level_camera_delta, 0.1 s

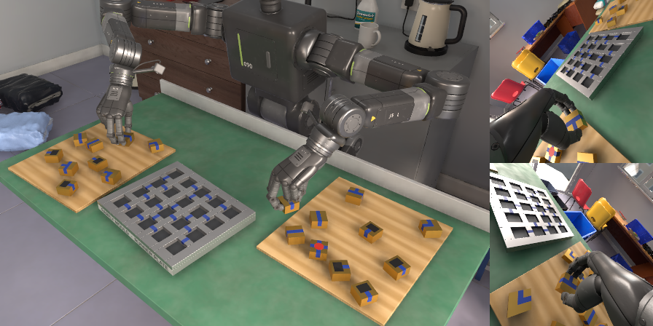R -328 626 1042, -1 100 1, -23 0 -97, 31, tips 15 23 124, 24 69 125, 6 69 125, -10 43 56, -22 42 51. L 96 624 766, 1 100 1, 91 -1 41, 31, tips 16 -23 124, 24 -69 125, 6 -69 125, -10 -43 56, -22 -42 51. Base. Camera 704, 0 57 82, 100 0 0

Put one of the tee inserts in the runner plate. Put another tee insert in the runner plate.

R524499468499472499485t501518496i499492498m500491497r500500500l501499501 L440500496499489501485t502475493i499511497m500512496r500500500l500500500 B500500500
